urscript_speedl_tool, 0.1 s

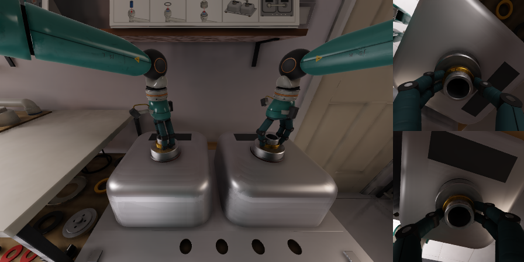R 257 255 377, 1 100 -1, 94 0 33, 50, tips 0 -34 145, 12 34 147, -12 33 146. L -115 255 380, -1 100 0, -54 0 84, 50, tips 0 34 145, 12 -32 146, -12 -34 146. Base. Head 0 30. Camera 268, 0 50 87, 100 0 0

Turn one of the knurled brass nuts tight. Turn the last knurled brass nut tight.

speedl(in_tool([0.000, 0.000, 0.000, 0.00, 0.00, 1.94]), a=5) # right
rq_move(183) # right
set_thumb([0.000, 0.000, 0.000]) # right
set_index([0.000, 0.000, 0.000]) # right
set_middle([0.000, 0.000, 0.000]) # right
speedl(in_tool([-0.004, -0.001, 0.005, -0.01, -0.03, 1.94]), a=5) # left
rq_move(183) # left
set_thumb([0.000, 0.000, 0.000]) # left
set_index([0.000, 0.000, 0.000]) # left
set_middle([0.000, 0.000, 0.000]) # left
set_base([0.000, 0.000, 0.00])
set_head([0.00, 0.00])
